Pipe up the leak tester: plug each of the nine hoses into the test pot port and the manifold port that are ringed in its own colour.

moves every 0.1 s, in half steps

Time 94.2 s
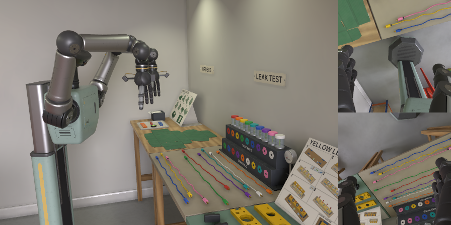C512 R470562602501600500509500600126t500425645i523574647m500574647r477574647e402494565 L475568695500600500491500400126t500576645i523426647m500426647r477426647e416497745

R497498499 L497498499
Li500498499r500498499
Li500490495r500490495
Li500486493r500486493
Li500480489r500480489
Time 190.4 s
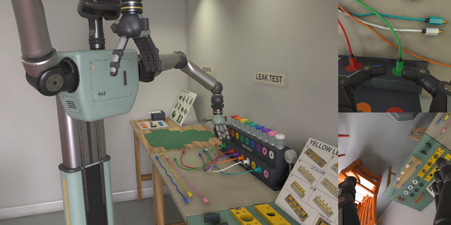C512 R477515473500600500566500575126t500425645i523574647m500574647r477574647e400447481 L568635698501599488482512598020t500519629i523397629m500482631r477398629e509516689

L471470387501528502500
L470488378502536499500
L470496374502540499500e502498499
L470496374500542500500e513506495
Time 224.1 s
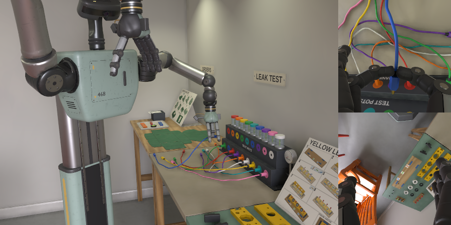C512 R477516473500600500566500575126t500425645i523574647m500574647r477574647e400447481 L555627666502599483492517598002t500512628i523423645m500493631r477413641e492517695

L537562606499472498500t500489494m500518488e521520497
L537568594499484498500t500488493m500519487e542524489
L534574570t500487492m500521485e555532484
L532574542
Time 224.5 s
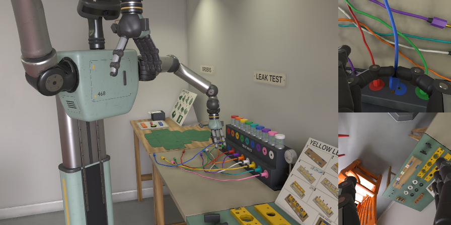C512 R477516473500600500566500575126t500425645i523574647m500574647r477574647e400447481 L563643684504598482481518596001t500511628i523423645m500493630r477413641e500523693

L523560519
L513542506
L503520501
Lt500488493m500520486
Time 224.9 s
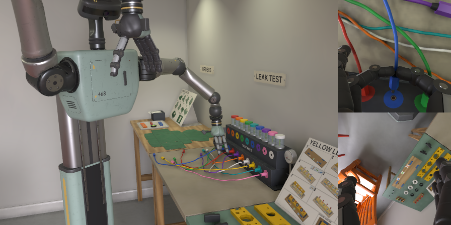C512 R477516473500600500566500575126t500425645i523574647m500574647r477574647e400447481 L566651686504598483481518597001t500511628i523423645m500493630r477413641e509527690

Lt500492495i500501500m500515491
L497498499502500499500t500494497m500511494
hold
Li500499500
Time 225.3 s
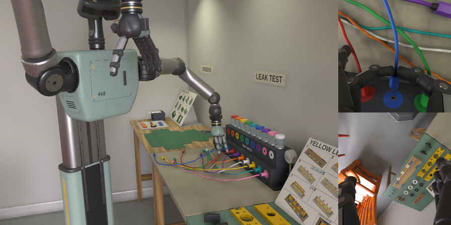C512 R477515473500600500566500575126t500425645i523574647m500574647r477574647e400447481 L566651686504599483481517597001t500512629i523424646m500493631r477413641e508527690

hold
hold
L496496500
L496494500
hold
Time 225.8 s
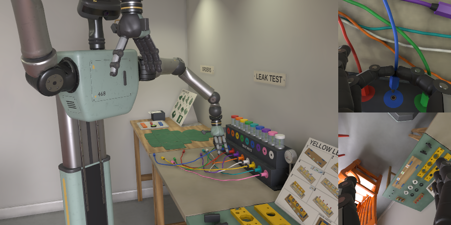C512 R477516473500600500566500575126t500425645i523574647m500574647r477574647e400447481 L566651686505599483481517597002t500512629i523423646m500493631r477413641e508526690

hold
hold
L508498502
L516498504
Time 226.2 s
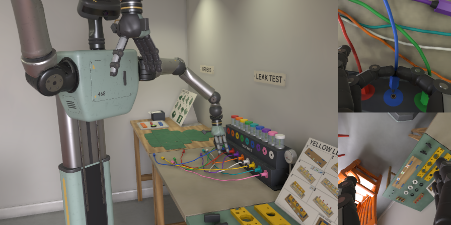C512 R477515473500600500566500575126t500425645i523574647m500574647r477574647e400447481 L567651686504599483481517597002t500512629i523423646m500493631r477413641e509527689

L516498504
L514500504
L508502502
L505502501
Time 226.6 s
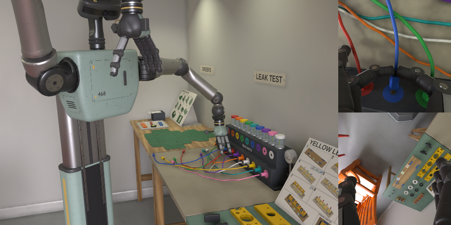C512 R477516473500600500566500575126t500425645i523574647m500574647r477574647e400447481 L570651687504599483481517597002t500512629i523423646m500493631r477413641e512527688

L506498499
L508496498498500501500
L511494498499498503500
L517494497t500492495m500514491
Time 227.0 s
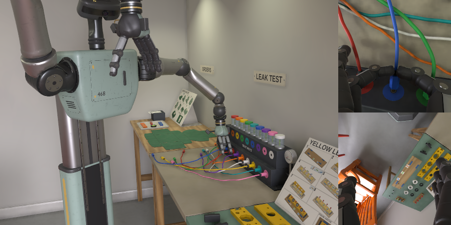C512 R477515473501600500566500575126t500425645i523574647m500574647r477574647e400447481 L572651687503599483480517596002t500512629i523423646m500493631r477413641e515528686

L521492497500500500500t500490494m500516489
L527492498t500489494m500518488
L527492503t500488492m500519486e526496485
L533494504t500487491m500521484e528494481
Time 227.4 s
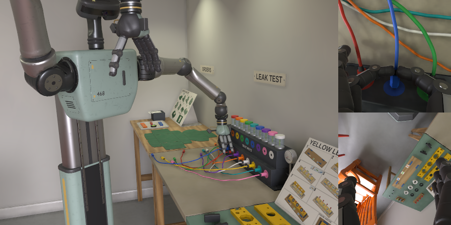C512 R476515473501600500566500575126t500425645i523574647m500574647r477574647e400447481 L573650688501599483479517596001t500512629i523423646m500493631r477413641e518527684

L538496501t500486491m500522484e528498481
L541496499
L545496497
L540494497498502497500
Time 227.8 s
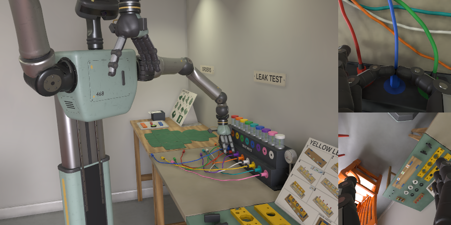C512 R476515473501600500566500575126t500425645i523574647m500574647r477574647e400447481 L574650688501599483479516596001t500512629i523423646m500493631r477413641e520527682

L541492499
L539492500
L527494498e505494497
L514498496t500485490m500522483e498490501
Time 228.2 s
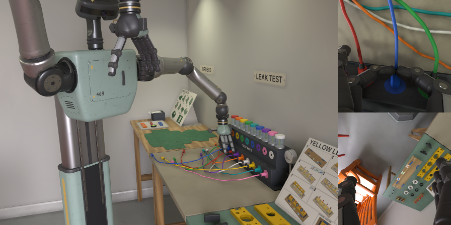C512 R476515473501600500566500575126t500425645i523574647m500574647r477574647e400447481 L574650688502599483479517596001t500512630i523423646m500493632r477413641e520526683

L504502495
L496502493
L496502493
hold
